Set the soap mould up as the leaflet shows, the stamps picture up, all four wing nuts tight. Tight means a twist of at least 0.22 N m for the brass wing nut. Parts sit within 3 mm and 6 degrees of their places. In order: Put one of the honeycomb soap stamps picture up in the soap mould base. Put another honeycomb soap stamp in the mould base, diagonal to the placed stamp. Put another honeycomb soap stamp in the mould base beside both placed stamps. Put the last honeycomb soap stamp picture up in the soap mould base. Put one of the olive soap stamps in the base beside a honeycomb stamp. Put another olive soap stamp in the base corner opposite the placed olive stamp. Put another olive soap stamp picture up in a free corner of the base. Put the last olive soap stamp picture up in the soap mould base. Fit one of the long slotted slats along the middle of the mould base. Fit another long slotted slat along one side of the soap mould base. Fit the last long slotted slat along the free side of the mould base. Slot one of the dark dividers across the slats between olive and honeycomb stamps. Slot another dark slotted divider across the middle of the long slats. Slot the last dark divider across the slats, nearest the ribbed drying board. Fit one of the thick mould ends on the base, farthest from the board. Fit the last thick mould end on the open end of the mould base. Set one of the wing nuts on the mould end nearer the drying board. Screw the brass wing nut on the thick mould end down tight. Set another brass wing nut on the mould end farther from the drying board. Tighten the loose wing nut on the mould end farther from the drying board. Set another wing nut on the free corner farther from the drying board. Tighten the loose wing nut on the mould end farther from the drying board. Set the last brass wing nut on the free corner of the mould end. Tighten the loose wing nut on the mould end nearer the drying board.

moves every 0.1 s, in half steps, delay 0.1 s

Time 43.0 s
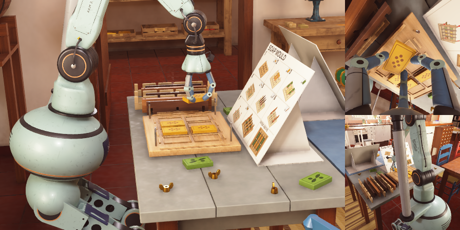C518 R516631696500600501536501407047t500458647i521516645m479517644e451511704

R515538429497528500500
R510546457497518500500i498492498m503489498
R507540481497510500500
R503528494
R501514499
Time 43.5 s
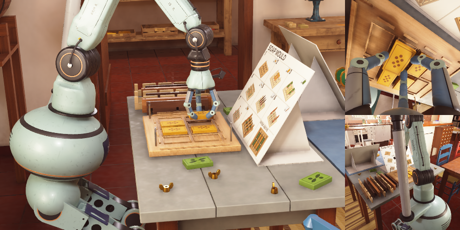C518 R519640679500600500512500401047t500458647i521516645m478516645e461516698

Ri499492498m504489497
R500502500
hold
R500500500i500492499m503489497
hold
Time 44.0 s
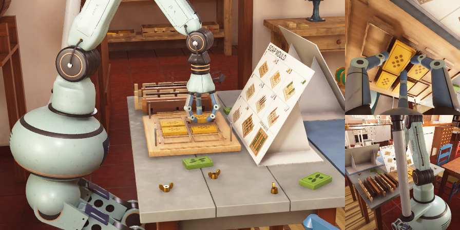C518 R519643679500600500512500401047t500458647i521516644m478516645e462517698

hold
R500500497503500500500
R498500493506498500500
R497502492
R497506494503500500500
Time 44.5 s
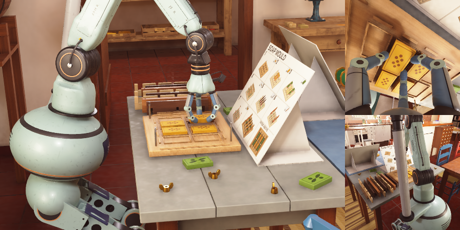C518 R519642678500600502512502401047t500458647i522516645m479516645e462517697

R499510499
R500510500i501492499
R500508500
R500508500
R500508500m502488498
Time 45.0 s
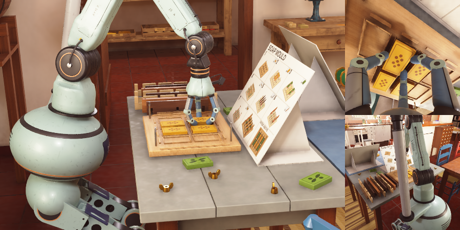C518 R519645678500600503512503401047t500458647i522515645m479516645e463518697

hold
R500502500
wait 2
Rt500510498i500496499m502495498
Rt500502500i500499500m500498500
Rt500498500i501501500m499501500
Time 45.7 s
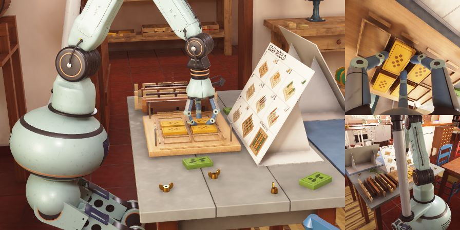C518 R519646678500600503512503401047t500458647i522515645m479516645e464518696

R500500500t500497500i503502500m497502500
Rt500495500i508504501m492504501
Ri514505502m485506502
Rt500499500m482506502
Rt500504500i511504502m483506502
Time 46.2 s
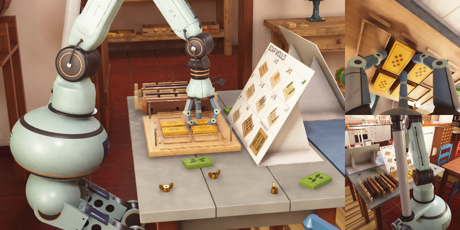C518 R519646678500600503512503401059t500452647i528518645m474518645e464518696

R500502500t500506500i508504501m485505502
Ri507504501m489505501
Ri506504500m491505501
Ri504505500
Rm492505501
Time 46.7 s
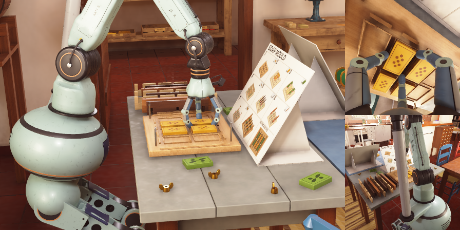C518 R519645678500600503512503401070t500457647i539520647m461520646e464518697

R499500499m493506501
R499492499i501505500
R499482499m495506501
R500472500i499504500m501502500
R500468494t500495499i503505500
R498474479i502501500m504498499
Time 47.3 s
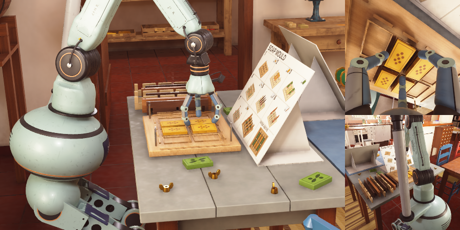C518 R518642678500600503512503401077t500458647i540524646m455526647e461516697

R499482458500498500500i501499500
R498488435499496501500t500499500
R498492412499494501500i499498500
R496494394497492500500
R496498383497492500500
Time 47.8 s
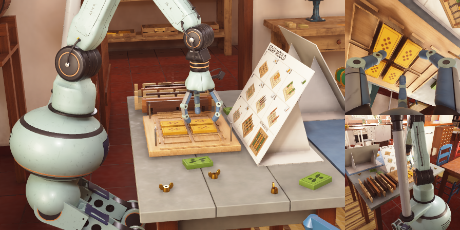C518 R518637664500600503515503401079t500453646i541524646m459524646e461516694

R494500378497490500500
R494500378497490500500
R495502380497492500500
R494506387497492500500
R496510400496492499500
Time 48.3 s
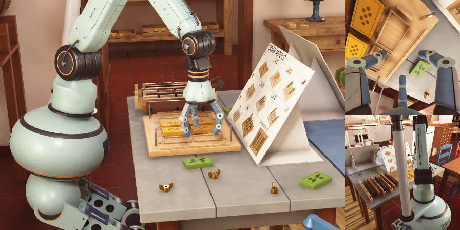C518 R516637632500600502523502403078t500453646i541524646m459524646e466522680

R496512414496494499500
R498516432
R499520452497498500500
R499522472
R500518489
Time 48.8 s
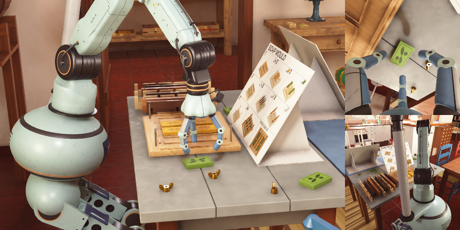C518 R515640611500600500528500404078t500453646i541524646m459524646e469529667

R500510497
hold
R500500500
hold
hold
R500506500
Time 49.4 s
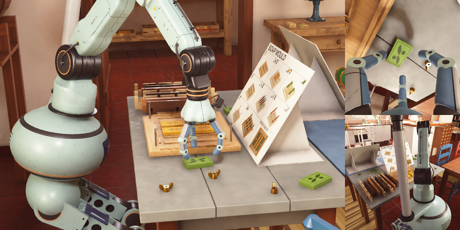C518 R515643609500600500528500404078t500453646i541524646m459524646e470531666

R500514500
R500520500
R500522500
R500522500
R500522500
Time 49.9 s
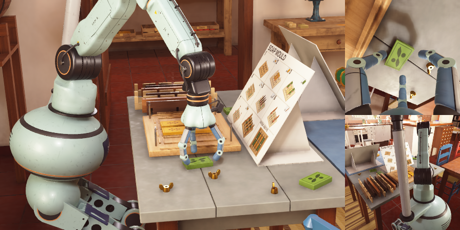C518 R515647609500600500528500404078t500453646i541524646m459524646e471532664

R500520500
R500514500
R500508500t500504500i495497500m505497500
R500504500t500505500i496498500m504497500
Rt500505500i496497500m504497500
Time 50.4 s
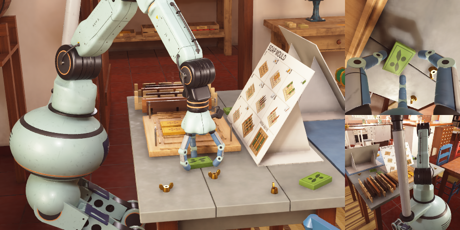C518 R515651609500600500528500404074t500455646i539523647m461523646e472534663

Rt500505500i496497500m504497500
Rt500505500i496497500m504498500
R500500500t500505500i496498500m504498500
Rt500499500i499500500m504498500
Ri501500500m504497500
Ri501500500m504497500
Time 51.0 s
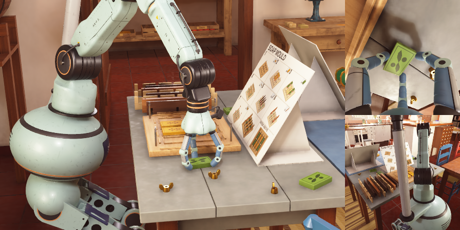C518 R515651609500600500528500404064t500459647i534520647m466520647e473534663

Rm501499500
Rt500506499i494496499m504497499
Rt500510498i489493497m508494497
Rt500513497i485491496m513492496
Ri489493497m511491496
Rt500515497i493492498m509491497
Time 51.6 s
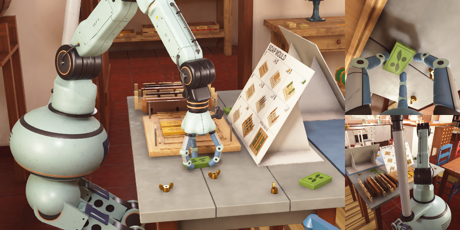C518 R515651609500600500528500404055t500460646i528518645m473518645e473534663

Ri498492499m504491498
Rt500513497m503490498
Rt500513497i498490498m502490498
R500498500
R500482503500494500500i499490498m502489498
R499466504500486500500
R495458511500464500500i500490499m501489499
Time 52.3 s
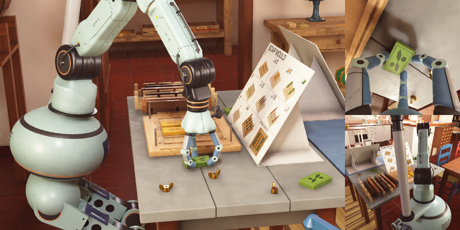C518 R515650609500600500530500404051t500459647i525517645m476517645e472534664

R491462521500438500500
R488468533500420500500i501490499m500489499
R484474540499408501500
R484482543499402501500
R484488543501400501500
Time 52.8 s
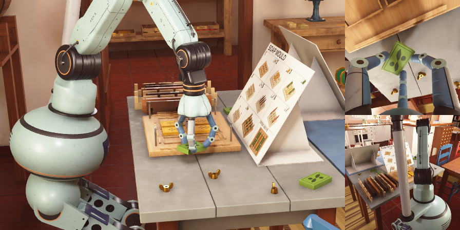C518 R512640616500600499578499438051t500459647i525515645m475516646e467526671

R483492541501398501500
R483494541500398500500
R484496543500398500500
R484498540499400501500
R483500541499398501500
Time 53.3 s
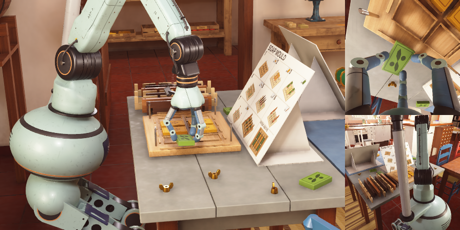C518 R508638626501600500598500518051t500459647i525516645m475516646e463521679

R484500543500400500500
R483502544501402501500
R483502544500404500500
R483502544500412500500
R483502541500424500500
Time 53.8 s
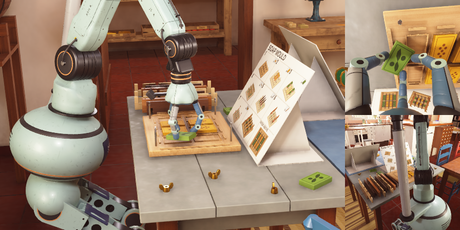C518 R503639639500600500536500593051t500459647i525516645m475516646e459517685

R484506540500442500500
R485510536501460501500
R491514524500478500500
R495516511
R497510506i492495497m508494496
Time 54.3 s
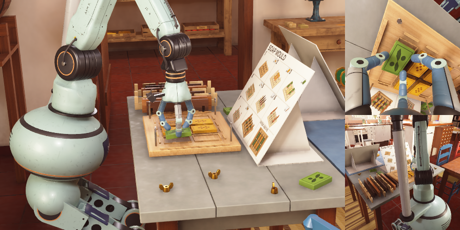C518 R499641649500600500488500599051t500459647i525516645m475516646e456515690

hold
R500500500
hold
Rt500514497i494492497m506491497
hold
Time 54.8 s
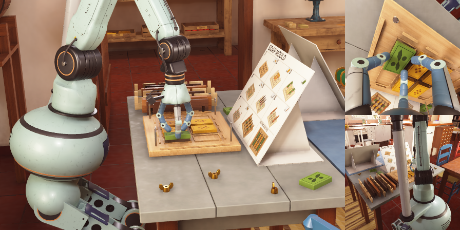C518 R499642650500600500488500599046t500461646i521517645m480517644e456515690

hold
R499500499507498501500i496491497
R500500494520496505500
R501500493523496505500
hold
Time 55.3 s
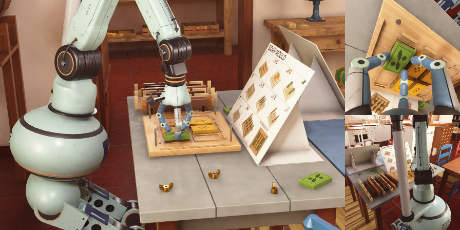C518 R499642649498600509486491599045t500461646i521517644m480517644e458516687

R500502500
R499504501
R500508500
R500508500
R500506500
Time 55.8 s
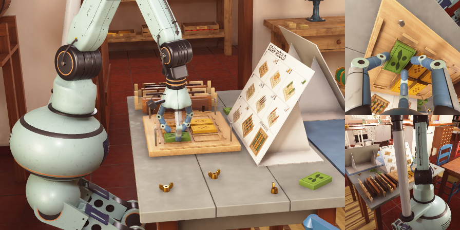C518 R499644649497599512486488598045t500461646i521518644m480517645e460517685

hold
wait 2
Rt500507499i498496499m502496499
Rt500501500i500501500m500500501
Rt500498500i502501500m498501500
Rt500496500i504502500m496502500
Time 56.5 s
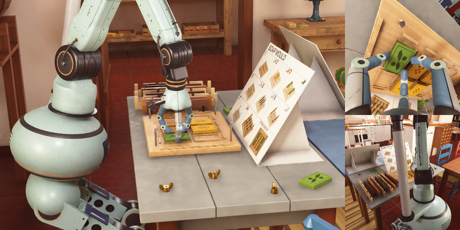C518 R499644649498599512486488598046t500461647i520518644m480518645e460518685

Rt500493500i512504501m487505500
Ri513503502m487504501
Rt500499500i511502502m488502502
Rt500503500i507500501
Rm496500501
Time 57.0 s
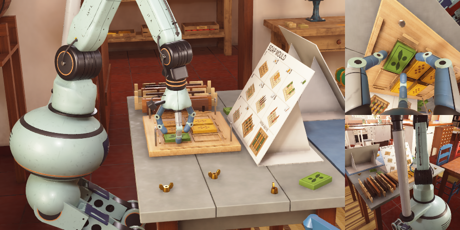C518 R499644649498599512486488598067t500455647i534522646m466522646e460518685

Rm498500500
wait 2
R500492497
R500480494
R501466496
R503454506501502501500t500495500i505502500m496502500
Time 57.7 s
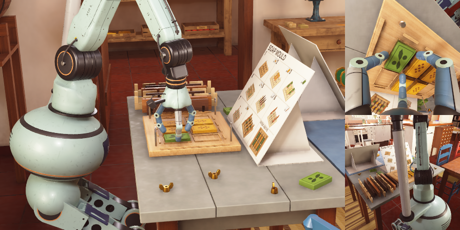C518 R499642649498599512486488598068t500458647i536521646m463521647e459517685

R511452527501510501500
R522458549501516501500t500496500i504502500
R535466577500524503500
R542472598500534503500
R545482609501540501500
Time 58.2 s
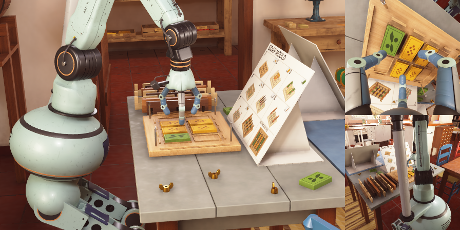C518 R504631659498599512498488599077t500453647i540523646m460523647e453513693

R548488615503544503500
R551494618502548504500
R551496618500552503500
R550498616500554503500
R551500618500556503500
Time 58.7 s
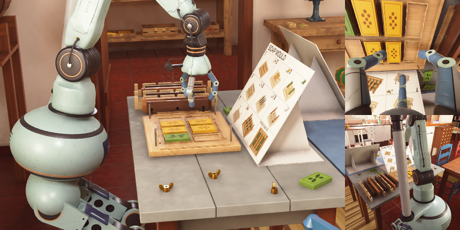C518 R517628689500599511539490592077t500453647i541523646m460523647e451512701

R551502618500556503500
R555502619500556503500
R561500613500556503500
R569502604499554504500
R579502591497550503500
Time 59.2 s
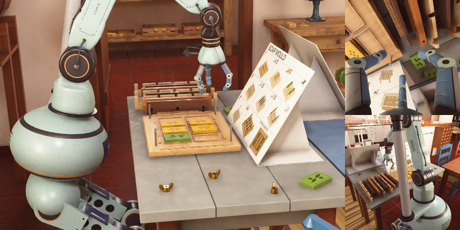C518 R532627720502600507580494560077t500453647i541523646m460523647e459515708

R585502576499546501500
R595502557499544501500
R603504543497542503500
R608508528497540503500
R607516518497536500500
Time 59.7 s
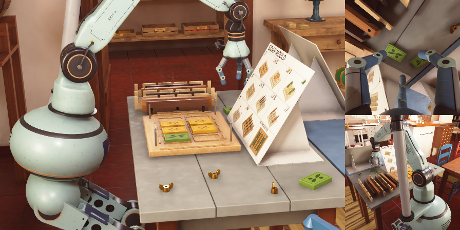C518 R556627738500600503598499520077t500453647i541523646m460523647e479529716

R592530513497530500500
R571544509497524500500
R547552506499518499500
R526552502499512499500
R511538500
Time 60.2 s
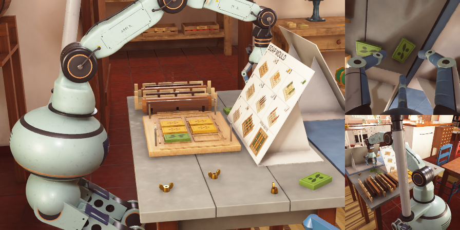C518 R577636742499600500600501494077t500453647i541523646m460523647e496551721

R506526500
R500512500
hold
hold
hold
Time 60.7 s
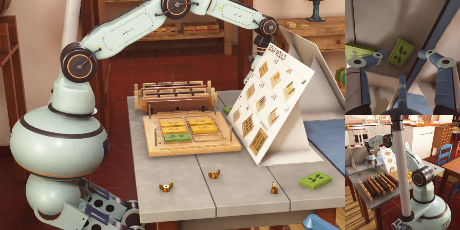C518 R579642742500600500600500492077t500453647i541523646m460523647e498555722

hold
R503508500
R506516500
R504522501
R501522501
R500524500
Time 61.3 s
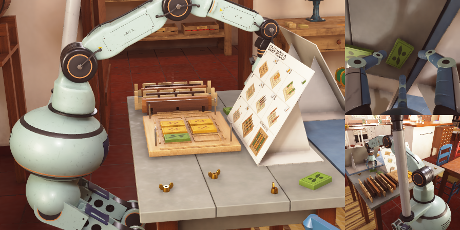C518 R580645742500600500600500492077t500453647i541523646m460523647e499556722

R500524500
R500520500
R500514500i499500500
R500510500t500504500i495497500m505497500
R500506500t500505500i496498500m504498500
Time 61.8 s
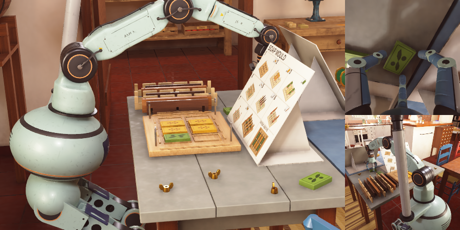C518 R580651742500600500600500492077t500453647i540523646m460523647e500559722

Rt500505500i496498500m504497500
Rt500505500i496498500m504497500
Rt500505500i496498500m504497500
Rt500505500i496498500m504498500
Rt500499500i496497500m501500500
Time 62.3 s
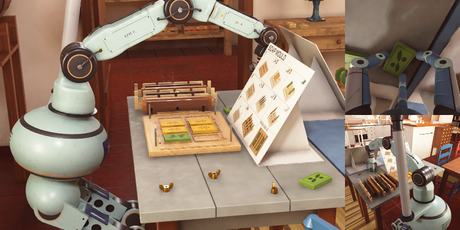C518 R580651742500600500600500492066t500459647i535521646m465520647e500559722

Rt500499500i496497500m499500500
Ri496497500m499500500
Rt500505499i498498499m504497499
Rt500510498i494496498m510494498
Rt500514497i489493497m515491496
Rt500514497i489492496
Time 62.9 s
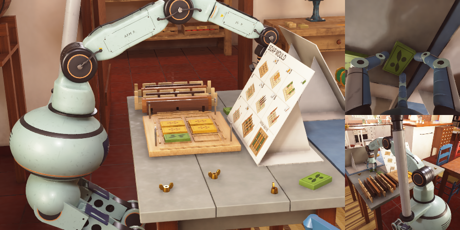C518 R580651742500600500600500492060t500460647i531519646m468519646e500559722

Rt500515496i490490496m509491497
Ri495490497m503491498
Rt500514497i494492498m506492498
Rm506492497
hold
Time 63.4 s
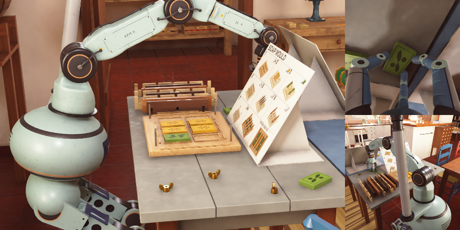C518 R580651742500600500600500492050t500460647i524518644m477518645e500559722

R500496500500502500500
R499478499500504500500
R496458499500506500500m504492498
R482442496500510500500
R467436494500518500500
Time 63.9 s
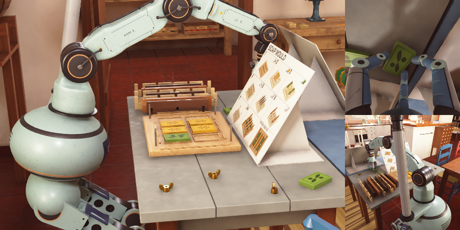C518 R579647742500600500599500489049t500460647i523518645m478518644e499556722

R449440487500524500500
R430452483500530500500
R412464480501538501500i496491498m503491498
R396474476500544503500
R383484472500550503500
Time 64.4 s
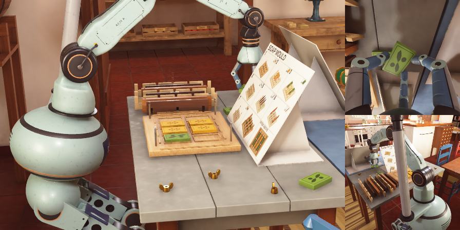C518 R564633739501600500594499465049t500460647i523518645m478518645e486536718

R376492471499554501500i495492498m505492498
R377498466500556503500
R387500462500554503500
R404500456500548503500
R421498450500542503500
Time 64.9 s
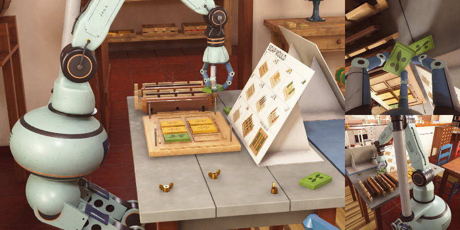C518 R535631731501600500569500428049t500460647i523518645m478518645e463517712

R439500442500538503500
R456500433499534501500
R475500419499534501500
R491504411499534501500
R500514409499532501500
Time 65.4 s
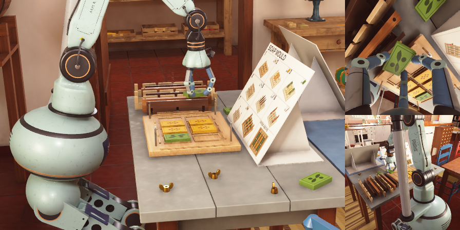C518 R517631713500600501535500406049t500460647i523518645m478518645e451511707

R504524418499528501500
R504536440499520501500
R502544463497514500500
R501540482
R501528493499502499500
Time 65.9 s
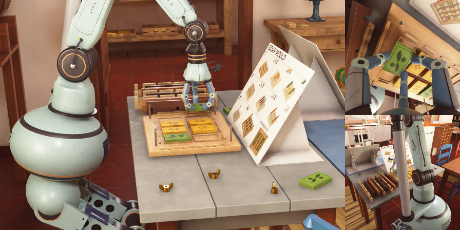C518 R517639695500600500513500401049t500460647i523518645m478518645e456514703

hold
R500504500
R499500501
hold
hold
